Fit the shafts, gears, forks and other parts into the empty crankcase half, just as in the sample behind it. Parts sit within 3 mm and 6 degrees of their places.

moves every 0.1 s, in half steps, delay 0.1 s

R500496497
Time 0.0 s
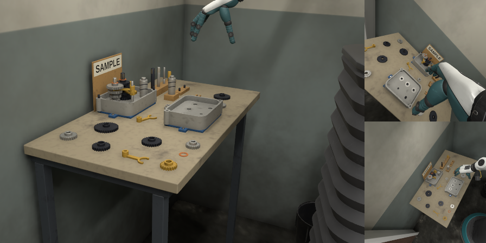C521 R526551549500600500402500518096t515488623i521606624m504606625r487607622l472604602e608450566

B502496503
B506485512
B512470523
B518458533
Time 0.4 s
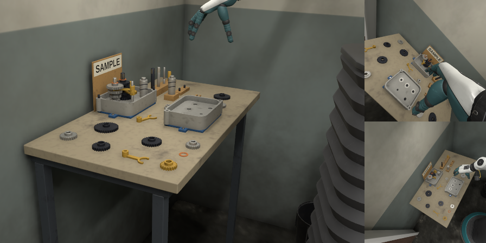C521 R522550549500600501401500514096t515488623i521606624m504606625r487607622l472604602e603451572

R496506514 B522450538
B522449539
B520453537
B517461531
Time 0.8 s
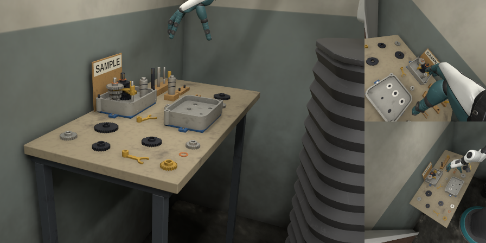C521 R504552563500600499400500503096t515488623i521606624m504606625r487607622l472604602e583451591

B512473522
B505488510
hold
hold
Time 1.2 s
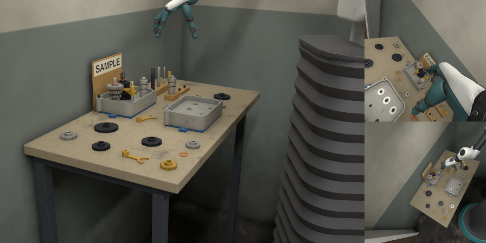C521 R498551563500600500400500499096t515488623i521606624m504606625r487607622l472604602e575450596

hold
hold
hold
hold
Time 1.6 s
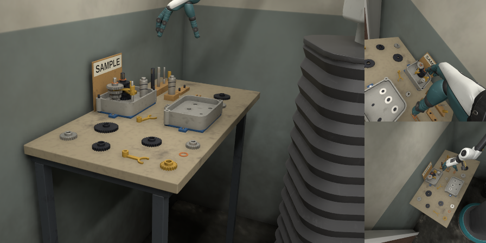C521 R499551563500600500400500499096t515488623i521606624m504606625r487607622l472604602e576451596

hold
hold
hold
hold
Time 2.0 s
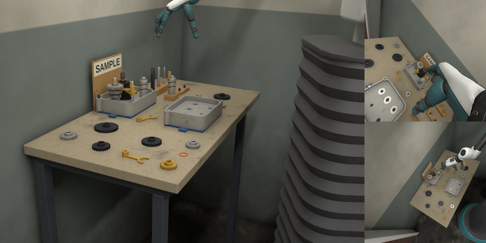C521 R499551563500600500400500499096t515488623i521606624m504606625r487607622l472604602e576450596

R501500499
R500512500e502518506
R501530499e502536506
R501546499e500550506
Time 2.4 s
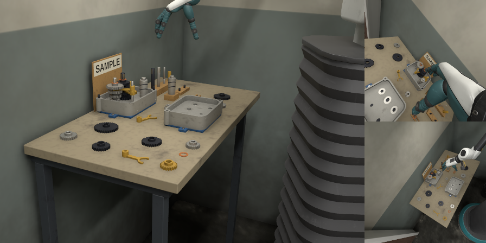C521 R499553563500600500400500499096t515488623i521606624m504606625r487607622l472604602e576451596

R500550497e498552504
R500544497e498550504
R502538496e502546506
R502530496e507542507
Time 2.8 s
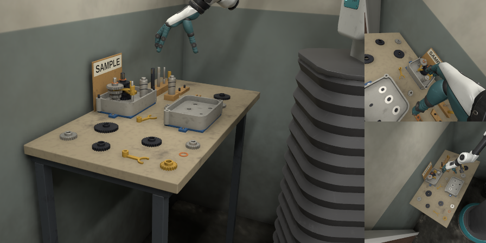C521 R499565563500600500400500499096t515488623i521606624m504606625r487607622l472604602e575463597

R503532497e507544507
R501524499e511542509
Re514528509
hold
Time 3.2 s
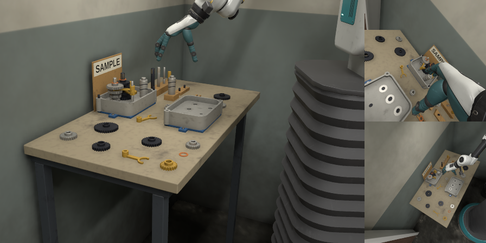C521 R499571564500600500400500499096t515488623i521606624m504606625r487607622l472604602e576471598

hold
hold
hold
hold
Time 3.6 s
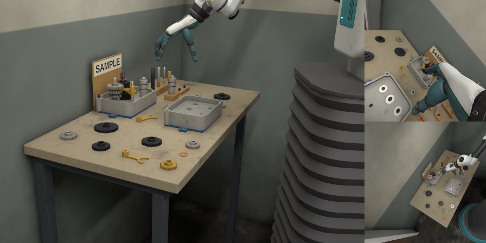C521 R499570563500600500400500499096t515488623i521606624m504606625r487607622l472604602e576471598

hold
Ri501500500r500494501l500499500
Ri502500500m501500500r500467498l502482507
Rm502500500r502438474l505451500
Ri502500500m502500500r502444453l507437475
Rr503468451l505455455
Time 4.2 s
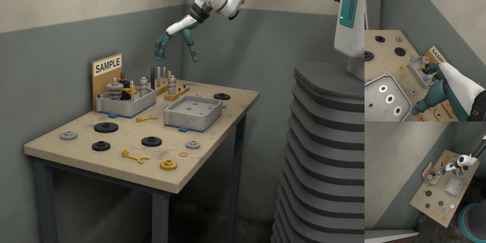C521 R499570563500600500400500499096t515488623i523605624m505606625r487556609l474569608e576471598

Rl503483458
Rr500499490l500499479
Rl501500496
Rr501500498l501500498
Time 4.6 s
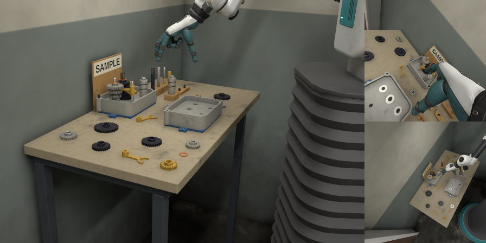C521 R499570563500600500400500499096t515488623i524605624m506606625r490539570l478538562e576471598

R501496501501500501500
R497490508501502504500r500500498
R493484519502504506500l500501499
R491478529505506509500r500501499
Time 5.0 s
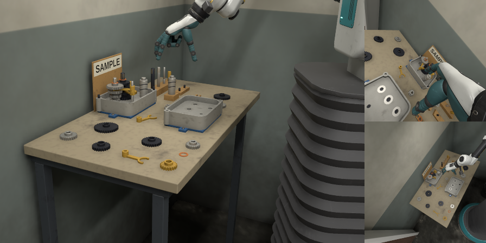C521 R498569566498600501400498500096t515488623i524605624m506606625r490539568l479538560e578472599

R489472536506506510500r500501499
R489468545506508513500
R488466553506510513500r500500499
R491464559509510513500
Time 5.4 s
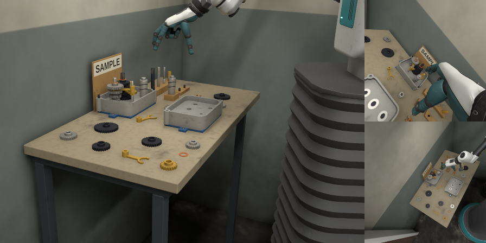C521 R495563576489599505401489506096t515488623i524605624m506606625r490540567l479539560e586476605

R495464563511512512500
R499466568511514512500
R504470568508516512500
R507476568508516509500
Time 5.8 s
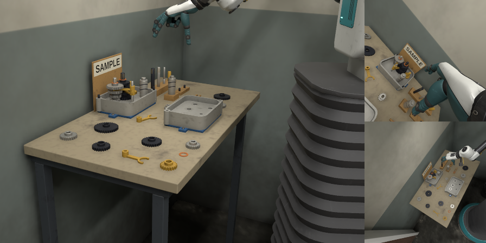C521 R494557590482597513403480514096t515488623i524605624m506606625r490540566l479539560e596486612

R512482564507514505500
R515488559505514503500
R517496552504514502500
R519506542501512499500
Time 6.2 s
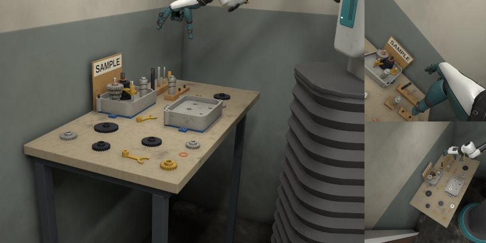C521 R496554604481596518406476524096t515488623i524605624m506606625r490540566l479539560e605503616

R519514531499508496500
R517520519496506493500e512602492
R511524506496502490500e502582485
R510526496496498490500e494582481
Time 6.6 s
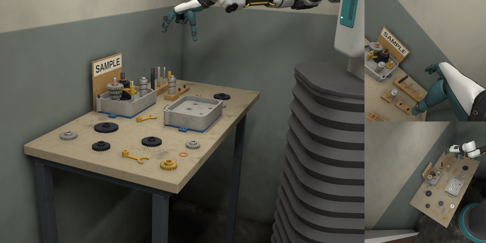C521 R500559609486598517406482528096t515488623i524605624m506606625r490540566l479539560e609523614

R504530483494496490500e489594470
R502526475491492490500e481584469
R498528464491490490500
R494520460492488491500
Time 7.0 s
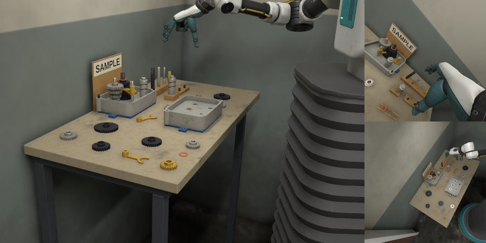C521 R501565604493599510403490524096t515488623i524605624m506606625r490540566l479539560e605542608

R494518457492486491500
R493514456491484492500
R491510457492484494500
R491508457493486495500
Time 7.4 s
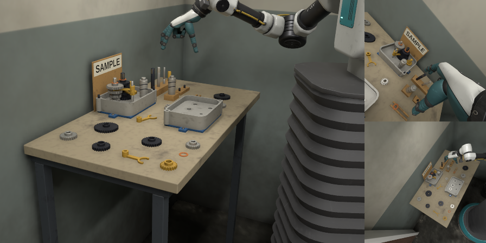C521 R500569596497600504401497515096t515488623i524605624m506606625r490540566l479539560e600551602

R492504461495488497500
R493502468497490497500
R494500476499492499500
R498498483499494499500
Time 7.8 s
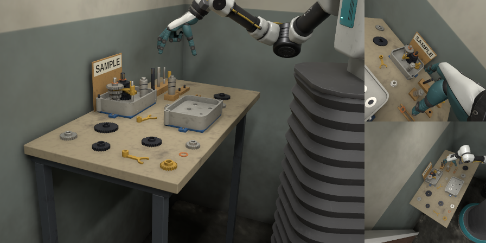C521 R498571588500600501400500506096t515488623i524605624m506606625r490540566l479539560e594559594

R501496492
hold
R500498497
hold
hold
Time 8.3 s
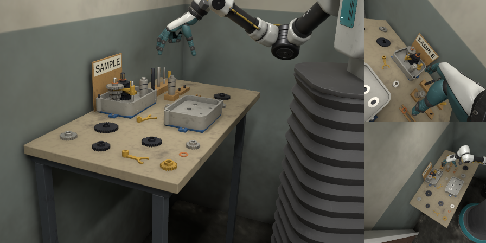C521 R498571588500600500400500504096t515488623i524605624m506606625r490540566l479539560e593559593

hold
hold
R502494496
hold
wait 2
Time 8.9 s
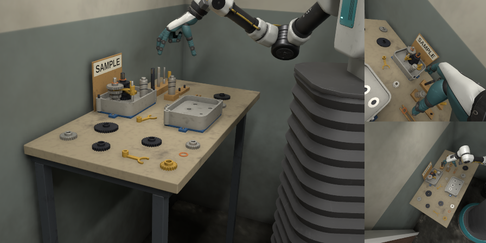C521 R498570587500600500400500504096t515488623i524605624m506606625r490540566l479539560e593559593

R495502518t500511501i500485501m500488500
R491510538
R487516549t500513501i500487500m500488500
R487516549t500512500i500490500m500488500
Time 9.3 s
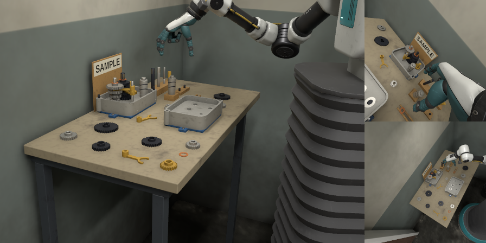C521 R497572593500600500400500504081t515498624i524591626m506596625r490540566l479539560e594557596

R487516549t500513500i500488500m500488500
R487514549t500512500i500488500m500488500
R487516549t500511500i500488500m500488500
R487516549499500501500t500511500i500488500m500488500
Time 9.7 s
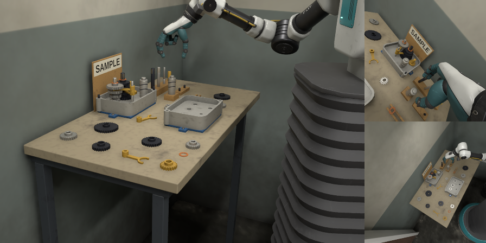C521 R494576603501600500400501504053t515512624i524578625m506582625r490540566l479539560e593554597

R487516549t500510500i500495500m500488500
R487514549t500509500i500495500m500495500
R486514547t500503500m500495500
R487514546t500503500
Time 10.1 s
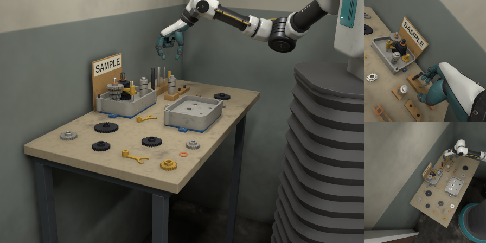C521 R490580614500600499400500504031t515524625i524569626m506570626r490540566l479539560e589553597

R487516549t500504499i500497499m500496499
R487516549t501514496i499492498m500493497r500500498l500500498
R487516549t500501500i499500500m501500500r500501500l501500500
R489516547i500502501m500502501l500500501
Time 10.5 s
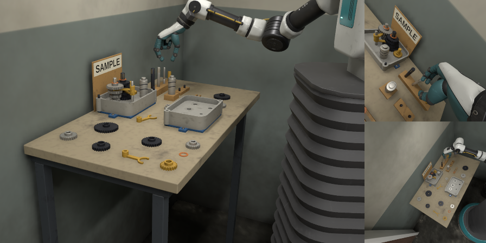C521 R487584625500600499400500504017t516532623i523563624m506564624r490540565l479539559e583552595

R492522539r500500501l500500501
R494526529
R498518515
hold
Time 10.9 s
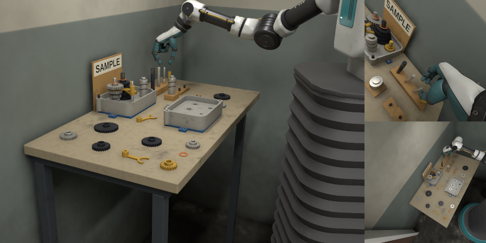C521 R485590633500600499400500504025t515527624i524567626m506567625r490540566l479539560e577550593

hold
hold
hold
hold
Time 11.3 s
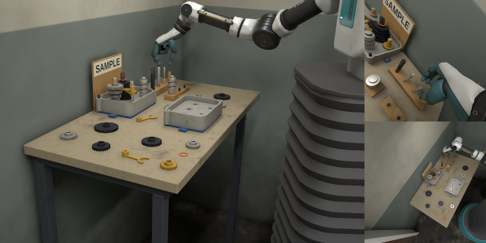C521 R485590633500600499400500504025t515526624i524567626m506567625r490540566l479539560e577550593

hold
hold
hold
hold
R504494496
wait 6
R501516499
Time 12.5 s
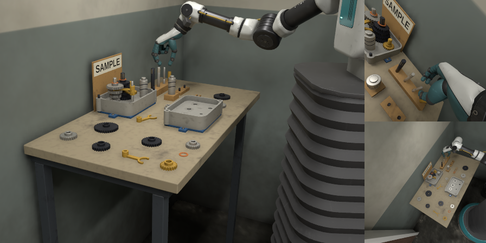C521 R485590633500600499400500504025t515526624i524567626m506567625r490540566l479539560e578550593

R500538500503498500500
R501556499
R501560499
R503554497
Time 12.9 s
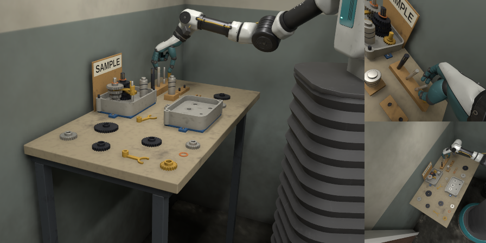C521 R485599633500600500400500503025t515526624i524567626m506567625r490540566l479539560e576552591

R503542497
R503522497
hold
hold
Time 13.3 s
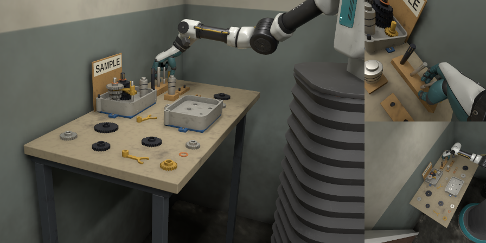C521 R485607634500600500400500503025t515526624i524567626m506567625r490540566l479539560e574554588

hold
R503496497t500505500i500494500m500495500
hold
Rt500505500i500494500m500495500
Rt500504500i500494500m500495500
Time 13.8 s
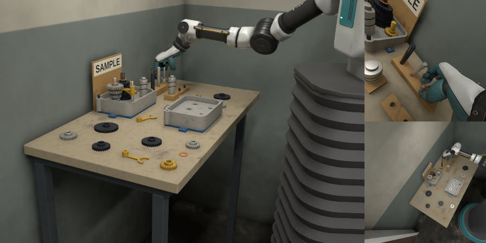C521 R485608634500600500400500503016t515531624i524561626m506562625r490540566l479539560e574554588

Rt500504500i500494500m500495500
Rt500504500i500493500m500495500
Rt500504500i500493500m500495500
Rt500505500m500495500
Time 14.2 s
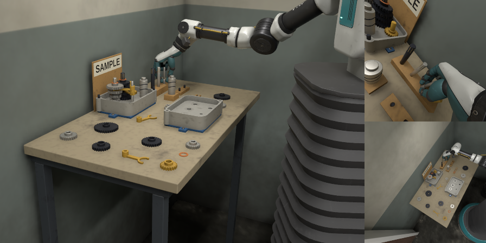C521 R485608634500600500400500503005t515535624i524554626m506557626r490540566l479539560e574554588

Rt500505500i500496499m500494500
Rt500504499i499496499m500498499r500500499
Rt500507497i499496498m500497497r500500497l500500497
Rl501500497
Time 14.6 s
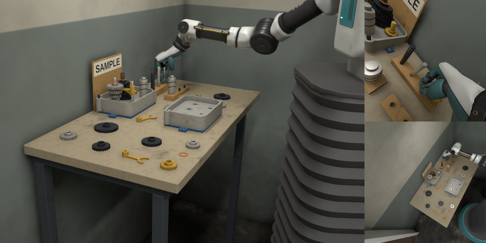C521 R485607634500600500400500503001t515537625i524549625m506555626r490540565l479539559e574554588

Rt500508498i499496499m500494498r500500497
Rr500500497l501501498
Rl500500498
Rt499505499r500500497l500500498
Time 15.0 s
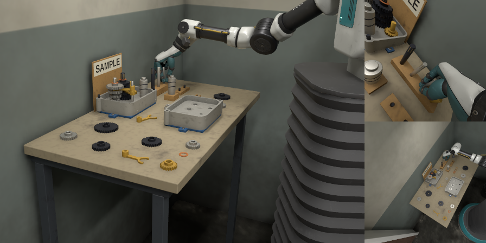C521 R485607634500600500400500503000t516538625i523547625m507555626r491540562l479540556e574554588

Rt499506498r499501498l500501498
Rm499494497
Rt500507498
Rr500501499
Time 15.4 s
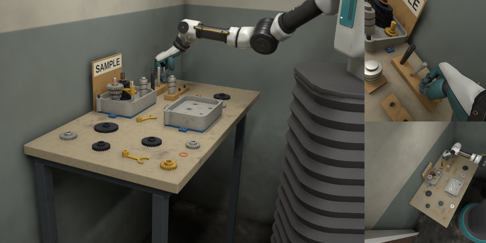C521 R485607634500600501400500503000t515537625i523547624m506555626r490541560l479541554e574554588

hold
hold
R503490497
R503484497
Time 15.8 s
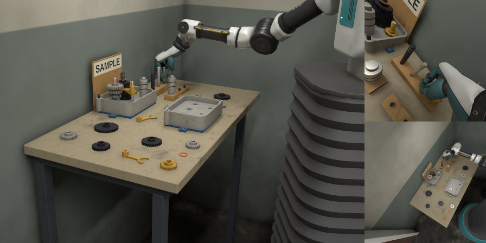C521 R485607633500600500400500503000t516538625i523547624m506555626r490541559l479541554e574554588

R501468499
R503456497
R503464497
hold
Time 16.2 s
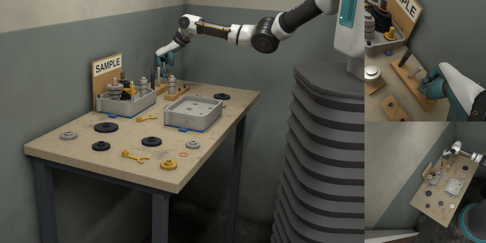C521 R485601634500600501400500504000t516538625i523547625m506555626r490541559l479541554e576553590

hold
R503496497
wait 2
R503468495
R505438490
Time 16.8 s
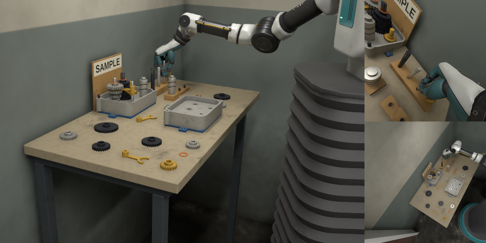C521 R485601633500600500400500503000t516538625i523547625m506555626r490541559l479541554e577553590

R510414475499496499500t499507498i501500500
R518414454497492497500
R527432431496490496500m500494497l500500499
R532454413493486495500t499508497i499498499m500493497r500501499
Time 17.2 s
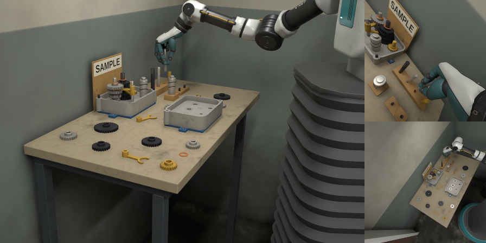C521 R487585627501600500400501500000t516538625i524547625m506555626r490541559l479541554e583551596

R535480400492484494500t499509497i498497499m500493496r500501498
R536498399493484493500l500501499
R535510397493484493500r500501498l500501498
R535512397493484493500
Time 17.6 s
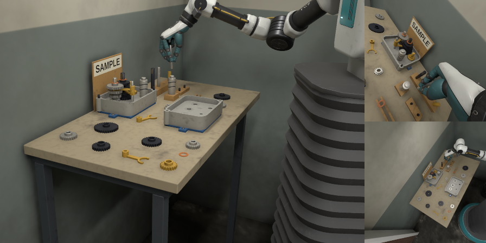C521 R494582607506600496401506489000t515538625i523547625m506555626r490542557l478541552e592553598

R535512397492484494500
R535512397492482494500
R536512399493482493500
R535510400493484493500
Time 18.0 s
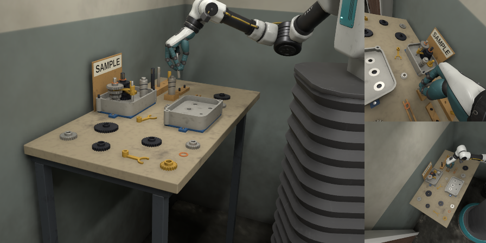C521 R502585586511599493403509477000t515538625i523546624m506555626r490543556l478542551e596559594

R533512399493484493500
R533512399493484493500
R533512399495484494500
R535514400495484494500
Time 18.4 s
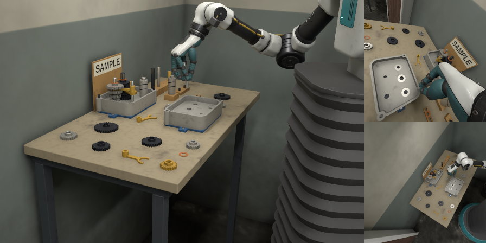C521 R509588565517598490407513465000t515538625i523546624m506555626r490543556l478542551e596570583

R535520400493484493500
R531526406493484493500
R523534429496488496500t499508497m500493497
R514536453497492497500t499506498i500499500m500494498r500500501l501500501
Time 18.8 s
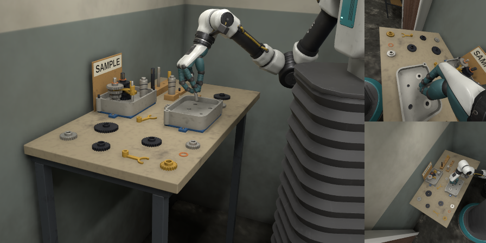C521 R515593547522597488412515456000t515538625i523546624m506555626r490543556l478542551e596579568

R507522478l501499501
R503506492r500499501l501499502
Ri500501500m499493496r500499501
hold
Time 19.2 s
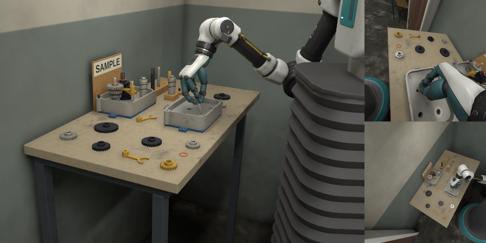C521 R517598541524596488413516452000t515538624i523545624m506556627r490542557l479541552e597583559

hold
hold
hold
hold
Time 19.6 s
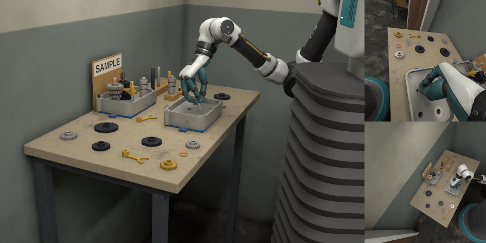C521 R517598541524596488413516452000t514537625i522545624m506555626r490542558l479541553e597583559

Rt502507498i500501500
R499498499
hold
R499498499
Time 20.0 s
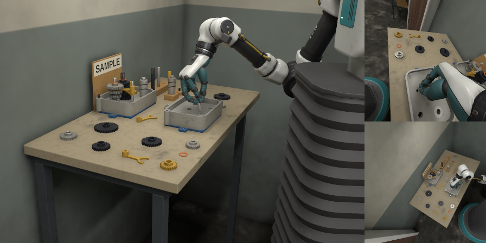C521 R517598541524596488413516452000t514537625i522544623m506555626r490542558l479541553e597583559

hold
hold
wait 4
R506502500494500502500
R508506501488502505500
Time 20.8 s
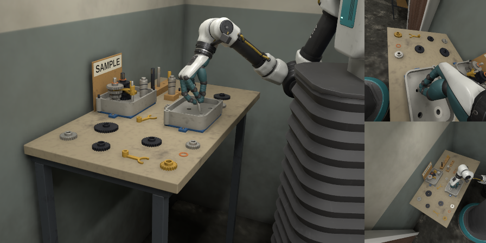C521 R517598541524596487413515452000t514537625i522544623m506555626r490542558l479541553e598583560

R508506501
R504504499
R502502496500500503500
R503500495502500509500
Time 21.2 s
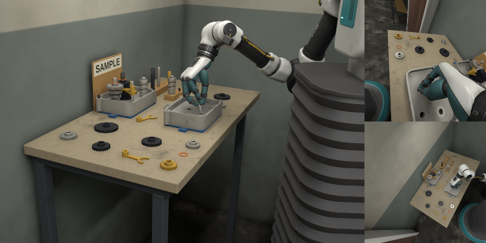C521 R518600542522596483413511453000t514537625i522544623m506555626r490542558l479541553e601582564

R509500495507500520500
R514500495510502529500
R517500493511502533500t502508498m500494498
R519502491511502533500t502509498i501501501
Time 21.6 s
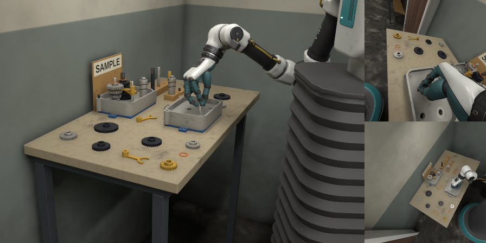C521 R519600541506599487411500453000t515537625i522543623m506555625r490542558l479541553e612584562

R513502494507500523500t502510497m500493497r499501499l500500499
Rl500501499
Rt501510497r500501498
Rt499508497l500501499
